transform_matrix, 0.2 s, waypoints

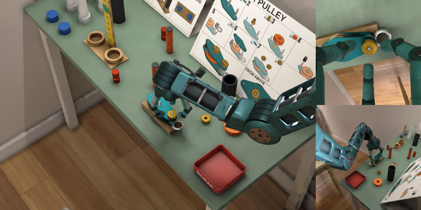R 545 80 85, 0 0 -100, -63 77 0, 43, tips 0 -30 152, 26 15 153, -25 15 152. Base. Camera -105 724 1316, 45 -41 -80, -70 -71 -3
matrix: -0.774 -0.634 0.003 0.545 -0.633 0.774 0.003 0.080 -0.004 0.001 -1.000 0.085; gripper: 0.043; thumb: 0.000 -0.030 0.152; index: 0.026 0.015 0.153; middle: -0.025 0.015 0.152
base: 0.000 0.000 0.000

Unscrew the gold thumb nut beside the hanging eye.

matrix: -0.774 -0.633 0.003 0.544 -0.633 0.774 0.003 0.080 -0.004 0.000 -1.000 0.070; middle: -0.026 0.015 0.152
